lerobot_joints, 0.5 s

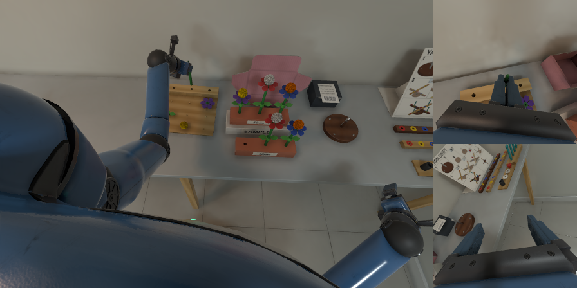R joints 30 -15 128 0 -58 -158, 454 -431 962, 71 -41 -57, -65 -70 -30, 94. L joints 25 31 76 23 -65 150, 728 428 972, 73 -5 -68, -6 -100 0, 8. Torso joints 695. Base. Camera 91 26 1604, 45 19 -87, 39 -92 0
{"right_j1.pos": 30.0, "right_j2.pos": -14.9, "right_j3.pos": 128.1, "right_j4.pos": 0.1, "right_j5.pos": -58.3, "right_j6.pos": -158.3, "right_grip.pos": 100, "left_j1.pos": 24.7, "left_j2.pos": 31.1, "left_j3.pos": 75.8, "left_j4.pos": 22.5, "left_j5.pos": -65.0, "left_j6.pos": 150.0, "left_grip.pos": 9, "t1.pos": 695.1, "forward.pos": 0.0, "left.pos": 0.0, "turn_left.pos": 0.0}

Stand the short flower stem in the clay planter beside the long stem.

{"right_j1.pos": 30.0, "right_j2.pos": -14.9, "right_j3.pos": 128.1, "right_j4.pos": 0.0, "right_j5.pos": -58.3, "right_j6.pos": -158.3, "right_grip.pos": 100, "left_j1.pos": 23.2, "left_j2.pos": 20.0, "left_j3.pos": 100.5, "left_j4.pos": 26.4, "left_j5.pos": -80.2, "left_j6.pos": 148.9, "left_grip.pos": 0, "t1.pos": 695.1, "forward.pos": 0.0, "left.pos": 0.1, "turn_left.pos": 0.0}
